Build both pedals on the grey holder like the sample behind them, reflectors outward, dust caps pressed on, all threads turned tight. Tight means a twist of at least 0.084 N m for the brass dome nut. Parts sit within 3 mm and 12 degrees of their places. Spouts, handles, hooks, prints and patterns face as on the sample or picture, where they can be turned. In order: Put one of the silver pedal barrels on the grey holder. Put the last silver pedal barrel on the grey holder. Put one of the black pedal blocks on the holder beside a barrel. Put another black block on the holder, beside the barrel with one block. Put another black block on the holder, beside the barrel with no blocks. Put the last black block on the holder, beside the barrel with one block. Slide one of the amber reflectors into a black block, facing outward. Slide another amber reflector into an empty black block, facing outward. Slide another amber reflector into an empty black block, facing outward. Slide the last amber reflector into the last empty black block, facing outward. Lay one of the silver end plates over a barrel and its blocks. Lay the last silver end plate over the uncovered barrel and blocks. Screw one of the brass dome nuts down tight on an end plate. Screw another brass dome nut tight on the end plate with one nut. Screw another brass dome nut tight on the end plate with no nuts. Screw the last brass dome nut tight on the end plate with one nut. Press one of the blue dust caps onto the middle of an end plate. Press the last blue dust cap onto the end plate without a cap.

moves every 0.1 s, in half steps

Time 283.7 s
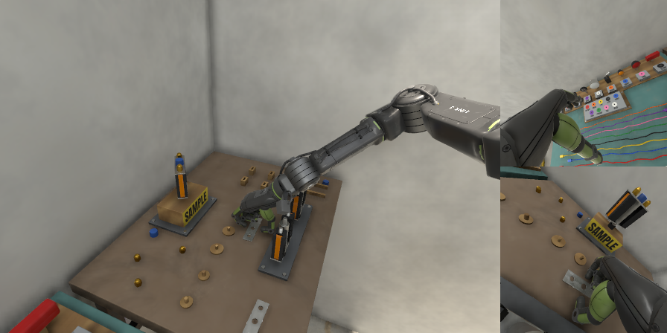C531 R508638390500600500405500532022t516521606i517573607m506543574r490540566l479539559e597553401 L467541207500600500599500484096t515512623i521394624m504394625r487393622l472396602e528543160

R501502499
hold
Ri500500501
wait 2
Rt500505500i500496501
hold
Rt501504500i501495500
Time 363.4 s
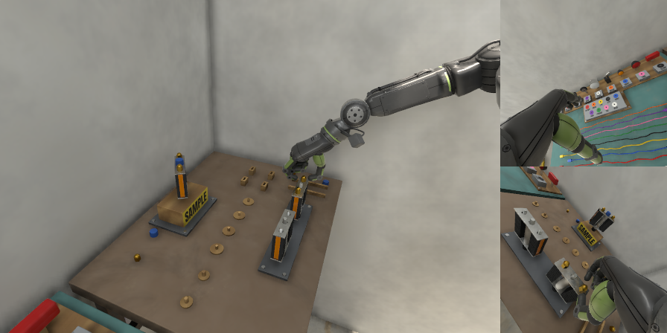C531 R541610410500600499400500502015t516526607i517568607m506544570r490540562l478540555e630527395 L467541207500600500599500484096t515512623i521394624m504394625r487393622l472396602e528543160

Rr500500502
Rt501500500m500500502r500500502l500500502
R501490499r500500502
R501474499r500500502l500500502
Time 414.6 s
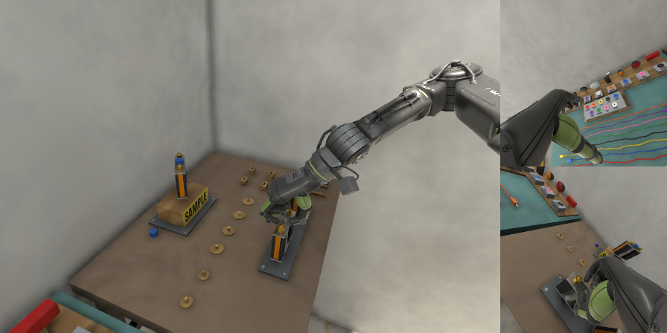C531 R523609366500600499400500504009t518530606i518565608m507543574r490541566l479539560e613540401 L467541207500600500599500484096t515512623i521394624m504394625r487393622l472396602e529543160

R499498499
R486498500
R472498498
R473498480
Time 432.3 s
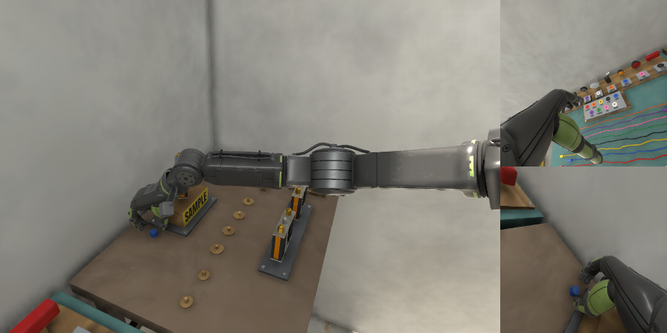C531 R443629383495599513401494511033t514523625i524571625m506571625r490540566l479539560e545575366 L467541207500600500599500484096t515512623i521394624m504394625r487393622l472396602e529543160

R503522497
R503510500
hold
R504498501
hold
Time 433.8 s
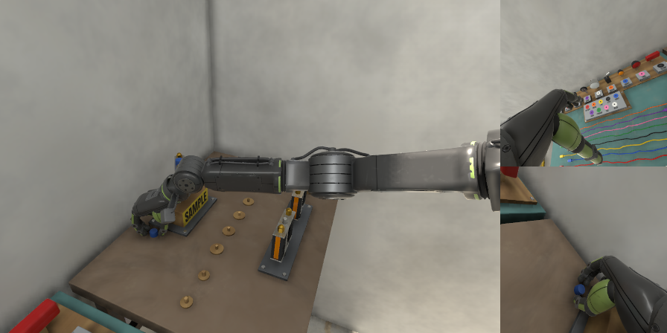C531 R443632383495599513401493511025t515527624i524567625m506567625r490540566l479539560e545576365 L467541207500600500599500484096t515512623i521394624m504394625r487393622l472396602e529543160

Rt500505500i500495500m500495500
Rt500504500i500495500m500495500
Rt500505500i500495500m500495500
Rt500505500i500495500m500495500
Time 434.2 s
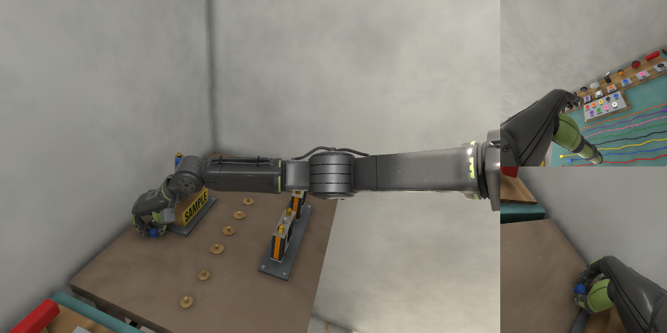C531 R443632383495599513401493511015t515531625i524561625m506562626r490540566l479539560e545576365 L467541207500600500599500484096t515512623i521394624m504394625r487393622l472396602e529543160

Rt500500499i500495500m500499500
Ri500494500
Rt501511497i499496499m500495498r500500499l500500499
Rt502522494i498494497m500490496r500500497l500500497
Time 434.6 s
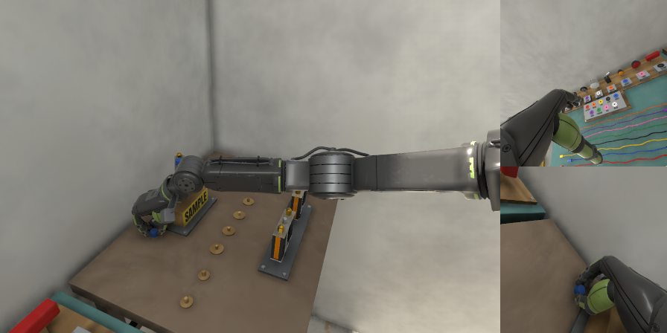C531 R443632383495599513401493511014t515530624i524558626m506560625r490540566l479539559e545576365 L467541207500600500599500484096t515512623i521394624m504394625r487393622l472396602e529543160

Rt502518495i498496497m500493497
R504490501t502518495i498493497m499491496r500500497l501500497
R504474501t502518494i498491497r500500497
R506454500m499490496l501501498
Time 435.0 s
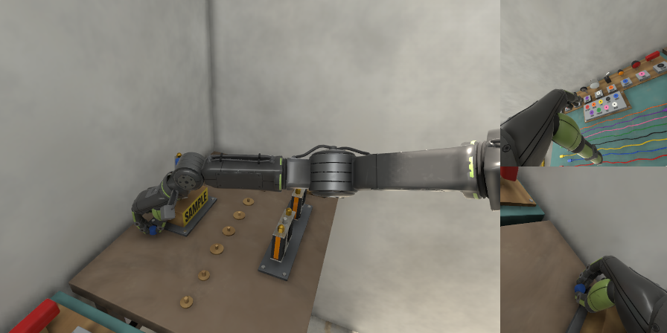C531 R443629383495599513401493511011t515533624i524560625m506560625r490540561l479539556e545575366 L467541207500600500599500484096t515512623i521394624m504394625r487393622l472396602e529543160

R506436500i498490497r500500497l500500498
R514420502l500500498
R526406505r500501497l500500498
R540402507t502519493i498490496m500490495l500501498e534472549
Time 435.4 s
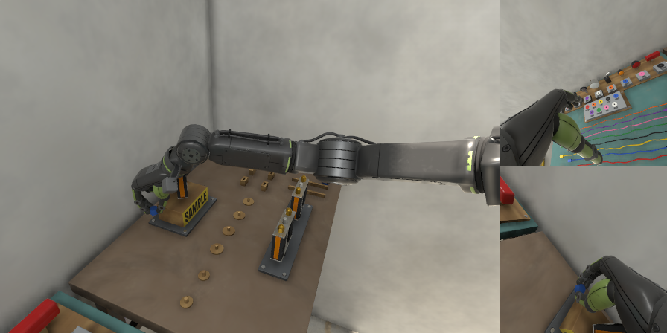C531 R447611384494599513401493511011t515533624i523559626m505560625r490541558l479540553e549572373 L467541207500600500599500484096t515512623i521394624m504394625r487393622l472396602e529543160

R553406508t502522492i498488496m500489495r500501498
R568416512t502524491i498487495m500487494r500501498l500501499
R580424515l500501499
R590438516t502524490r500501499
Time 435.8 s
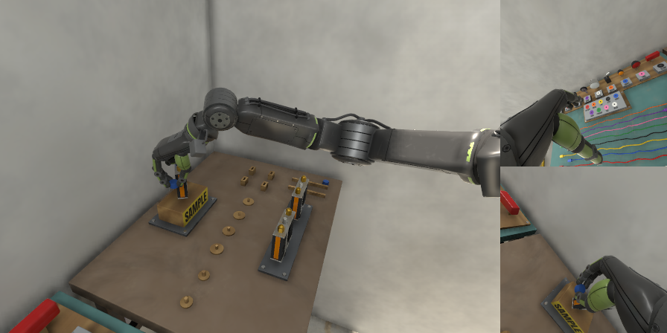C531 R462594387494599513401493511010t515533624i524559625m506560625r490542556l478541551e561567385 L467541207500600500599500484096t515512623i521394624m504394625r487393622l472396602e529543160

R597450517m500488494r499502499l500501499
R604462518
R605472520
R608482520
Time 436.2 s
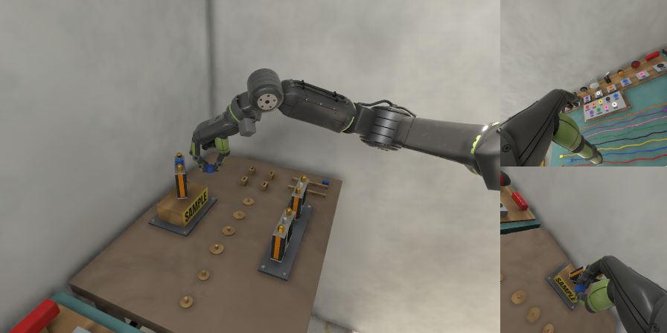C531 R484587391494599513401493511010t515534624i524559625m506560625r490543556l478542551e580563396 L467541207500600500599500484096t515512623i521394624m504394625r487393622l472396602e529543160

R610490521
R610498521
R608502520
R609508518
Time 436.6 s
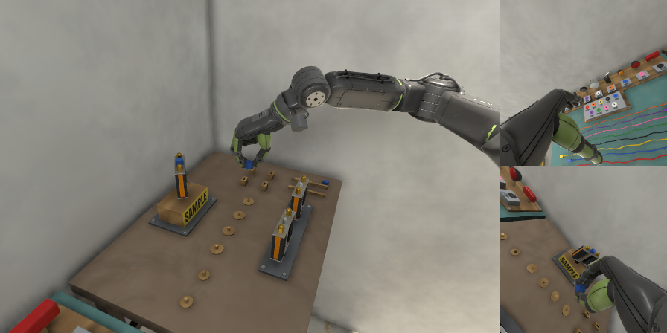C531 R507587396494599513401493511010t515534624i524559625m506560625r490543556l478542551e606548402 L467540208500600500599500484096t515512623i521394624m504394625r487393622l472396602e529543160

R609514518e606366482
R607518518e587380467
R602524520
R594532517
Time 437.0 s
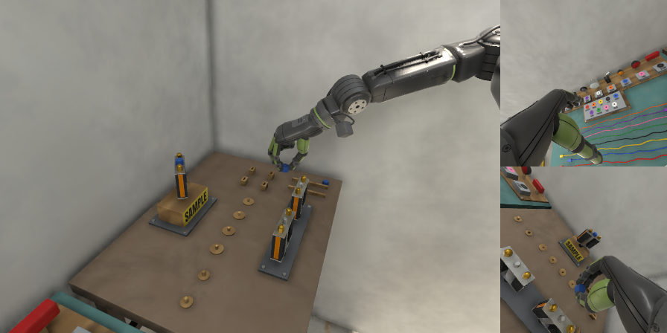C531 R529593401495599513401493511010t515534624i524559625m506560625r490543556l478542551e626522396 L467541207500600500599500484096t515512623i521394624m504394625r487393622l472396602e529543160

R577532515
R554532510
R530532503499500499500
R513524501
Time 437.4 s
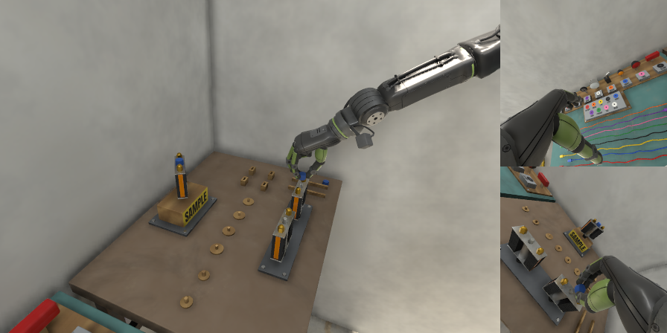C531 R539600402495599512401494511010t515534624i524559625m506560625r490543556l478542551e631515392 L467540207500600500599500484096t515512623i521394624m504394625r487393622l472396602e528543160

hold
hold
hold
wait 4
R500498497
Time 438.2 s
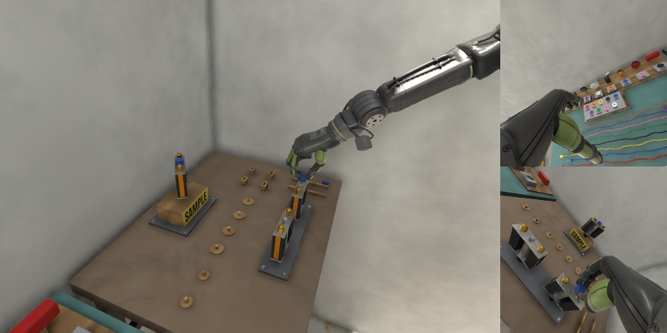C531 R539601403495599512401494511010t515534624i524559625m506560625r490543556l478542551e631516392 L467541207500600500599500484096t515512623i521394624m504394625r487393622l472396602e528543160

hold
hold
hold
R503500497504500501500
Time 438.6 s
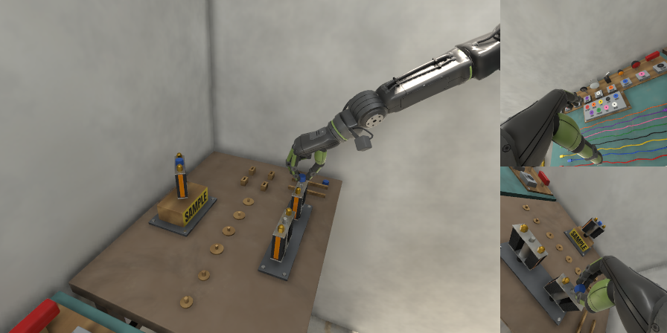C531 R539601403495599512401494511010t515534624i524559625m506560625r490543556l478542551e631516392 L467541207500600500599500484096t515512623i521394624m504394625r487393622l472396602e528543160

R501504496509500503500
R500506494510500504500
R501508496
R501508499
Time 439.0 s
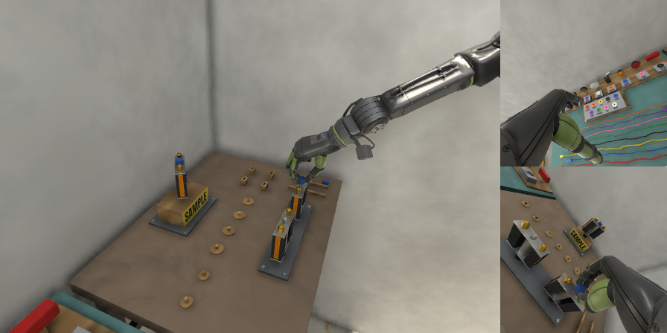C531 R538602402493598517401491511010t515534624i524559625m506560625r490543556l478542551e632520393 L467541207500600500599500484096t515512623i521394624m504394625r487393622l472396602e528543160

R501510499
R501510499
R501510499
R501508499
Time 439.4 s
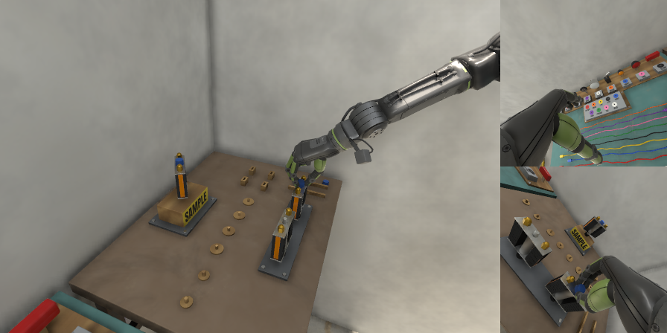C531 R538605402494598517401492511010t515533624i524559625m506560625r490543556l478542551e632521393 L467541207500600500599500484096t515512623i521394624m504394625r487393622l472396602e528543160

R501506499
hold
Rt503524491i497487495
hold
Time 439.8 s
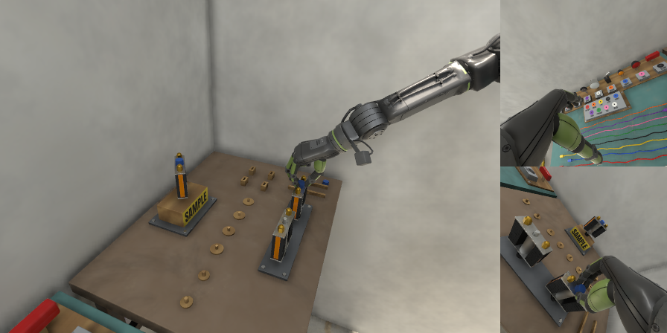C531 R538605402493598517401491511010t514533624i524558625m506560625r490543556l478542551e632522394 L467540207500600500599500484096t515512623i521394624m504394625r487393622l472396602e528543160

hold
R500504500t504530487i498484493m499485492
R501510501t505531487m499484492
R501514501t505531486i497484493
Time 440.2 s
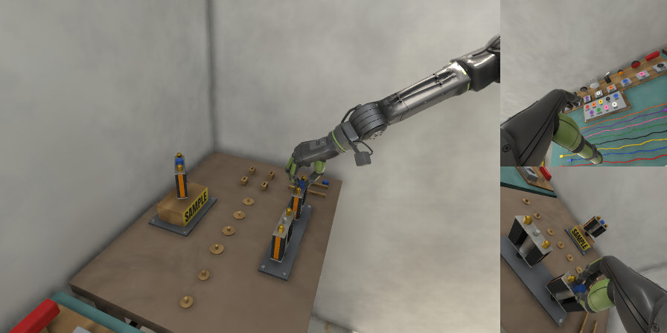C531 R538606402493598517401491511009t514533624i525557625m504558624r490543556l478542551e632522394 L467540207500600500599500484096t515512623i521394624m504394625r487393622l472396602e528543160

R500516503
R500518503
R500520503
R500522506t505533485i497487494
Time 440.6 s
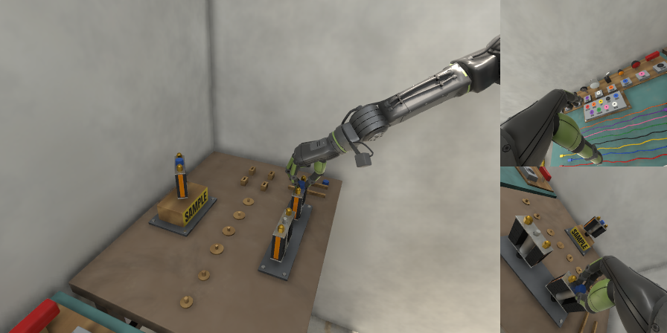C531 R538606402492598518401490511009t514533624i524557624m504558624r490543556l478542551e631523394 L467540207500600500599500484096t515512623i521394624m504394625r487393622l472396602e528543160

hold
R500524506
hold
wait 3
R499504504499500499500
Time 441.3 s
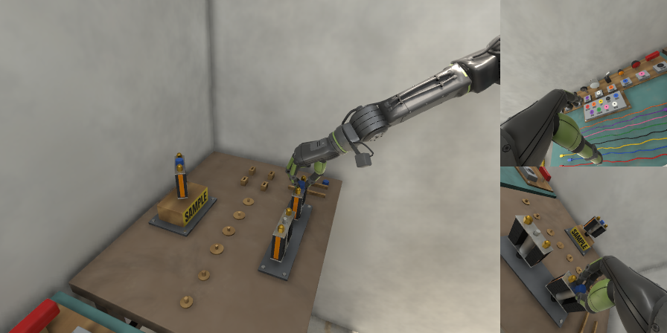C531 R538606402492598518401490511009t514533624i524557624m504558624r490543556l478542551e631523394 L468540207500600500599500484096t515512623i521394624m504394625r487393622l472396602e528543160

R499506504
R497502503
R499494501501500499500
R497494503
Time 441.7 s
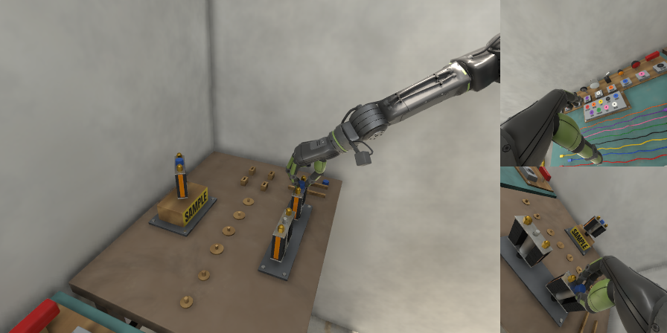C531 R539606402493598517401491511009t514534624i525557624m504558625r490543556l478542551e632522394 L467540207500600500599500484096t515512623i521394624m504394625r487393622l472396602e528543160

hold
hold
R497494503
R497492503
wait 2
R501498499500500500500
hold
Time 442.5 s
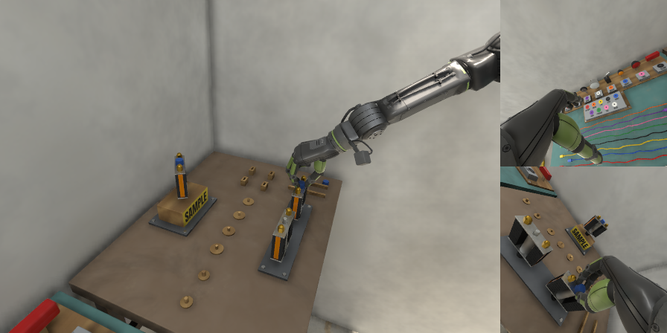C531 R539606402494598517401492511009t514534624i525558624m504558625r490543556l478542551e631522394 L467540207500600500599500484096t515512623i521394624m504394625r487393622l472396602e528543160

R500498500
hold
R501498499
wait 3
Rt502523491i497489496m501489494
Rt501507498i499497499m501497499
Rt500499500i500501500m500501500
Rt500497500i500503500m499503500
Rt500495500i500505500m499505500
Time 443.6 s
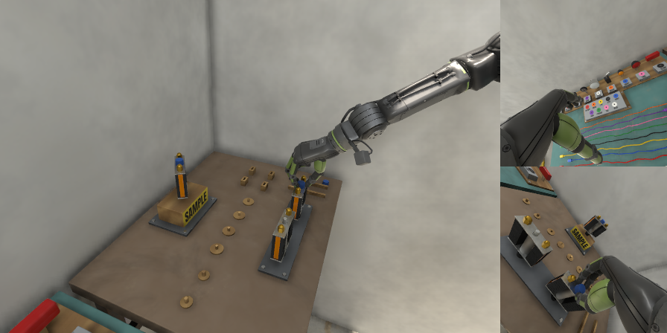C531 R539606402494598517401492511014t514531624i525560625m504560625r490543556l478542551e631521394 L467541207500600500599500484096t515512623i521394624m504394625r487393622l472396602e528543160

Rt501489500i501513500m500512500r500499502l500499501
Rt501491500i499511500m502510500r500498506l501498505
Rt501495500i499506500m502506500r500498504l501498504
Rt500499500m502501500r500499506l501499506
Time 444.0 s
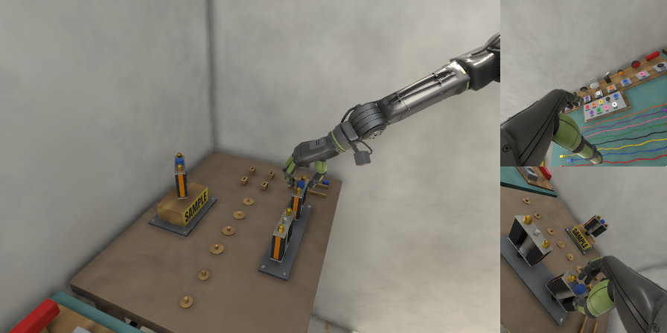C531 R539606402494598517401492511034t515522624i524572625m505571625r490541560l478540554e631522394 L467541207500600500599500484096t515512623i521394624m504394625r487393622l472396602e528543160

Rr500499505
Rr500499505l500499504
Rr500500502l500500502
Rr500500501
Rl501500500
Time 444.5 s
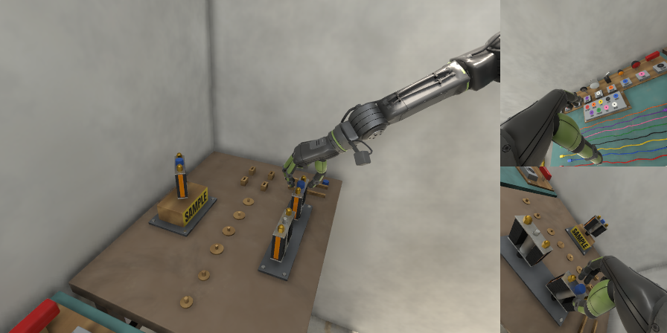C531 R539606402494598517401492511034t515522624i524571625m506571625r490540566l478539559e631522394 L467541207500600500599500484096t515512623i521394624m504394625r487393622l472396602e528543160

R501492499
R500474500
R503456508501502501500
R519454529500510500500
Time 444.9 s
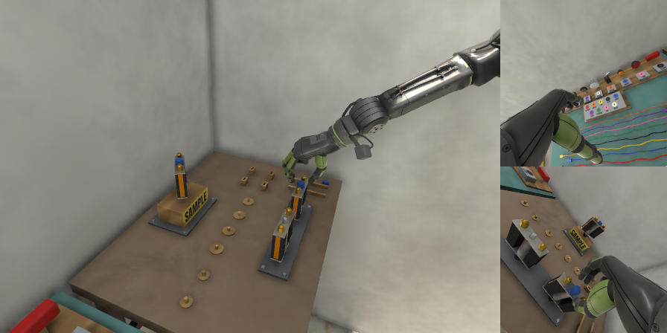C531 R539601403494598517401491512034t515522624i524571625m506571625r490540566l479539559e632518392 L467541207500600500599500484096t515512623i521394624m504394625r487393622l472396602e528543160

R538462550499516501500
R554480571497522500500
R562498583497524500500
R563514587497526500500
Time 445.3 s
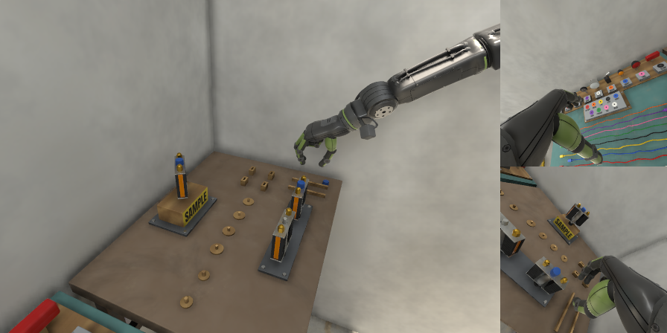C531 R547597415496599516403492525034t515522624i524571625m506571625r490540566l479539559e635509387 L467541207500600500599500484096t515512623i521394624m504394625r487393622l472396602e528543160

R563524585499526499500
R562536583499526499500
R559546578499524501500
R553560569497524500500
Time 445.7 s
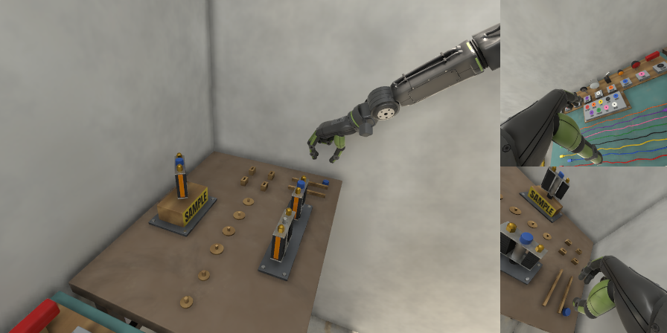C531 R560604433499599515410493543034t515522624i524571625m506571625r490540566l479539559e633510388 L467541207500600500599500484096t515512623i521394624m504394625r487393622l472396602e528543160

R545570560499524499500
R534574543499522499500
R519570524500518500500
R507556510
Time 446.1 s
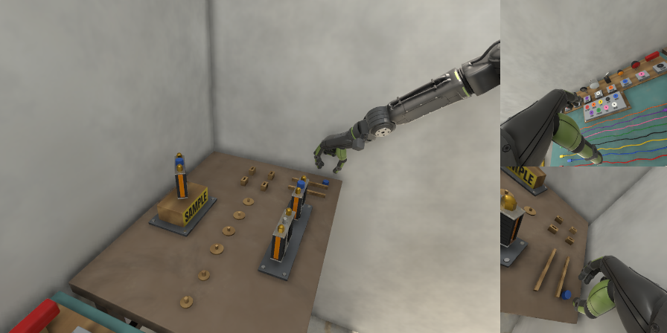C531 R568621445502599512419494558034t515522624i524571625m506571625r490540566l479539559e636526393 L467540208500600500599500484096t515512623i521394624m504394625r487393622l472396602e528543160

R500536503
R501516499
hold
R500498497500502500500
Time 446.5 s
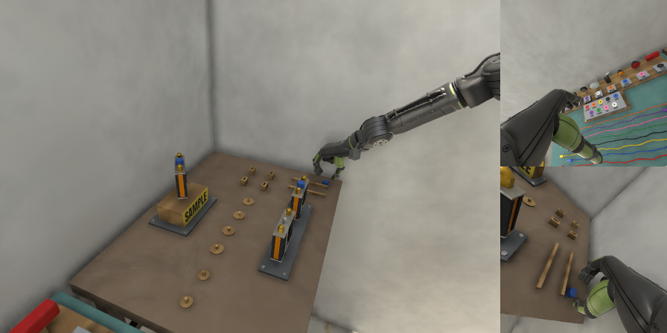C531 R568627446502599513419494559034t515522624i524571625m506571625r490540566l479539559e636531394 L467540207500600500599500484096t515512623i521394624m504394625r487393622l472396602e529543160

hold
hold
R503500497
R503512494
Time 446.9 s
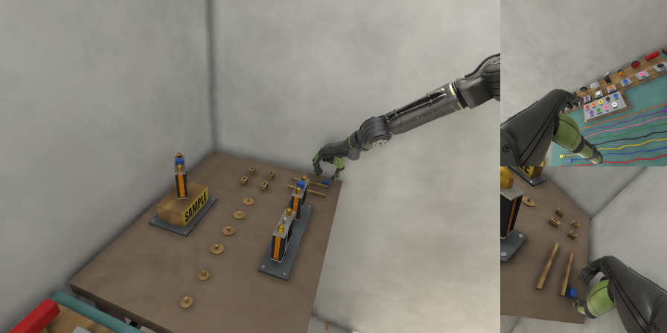C531 R568627446502599513420494560034t515522624i524571625m506571625r490540566l479539559e636531394 L467540207500600500599500484096t515512623i521394624m504394625r487393622l472396602e528543160

R503524491
R501526496
R501522499
R501512499
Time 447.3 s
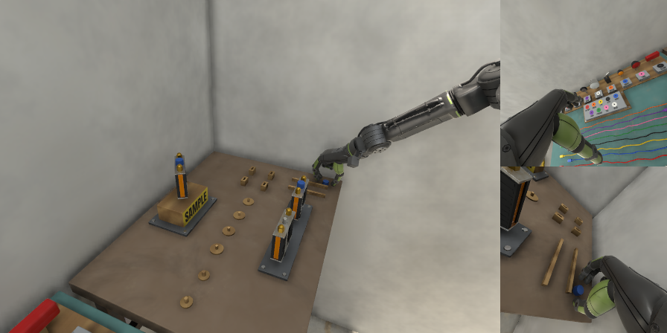C531 R568632445502599513420494560034t515522624i524571625m506571625r490540566l479539559e636536394 L467540208500600500599500484096t515512623i521394624m504394625r487393622l472396602e528543160

hold
Rt500501500
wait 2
Rt500504500i500497500m500495500
hold
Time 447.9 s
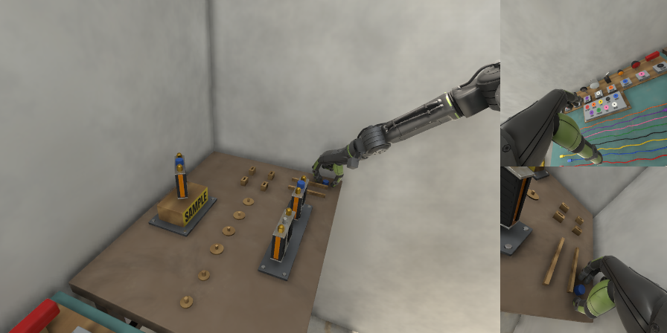C531 R568633445502599513420494560032t515523624i524571625m506570625r490540566l479539559e636536395 L467540207500600500599500484096t515512623i521394624m504394625r487393622l472396602e528543160

Rt500504500i500497500m500495500
Rt500504500i500497500m500495500
Ri500497500m500495500
Rt500504500i500497500m500495500
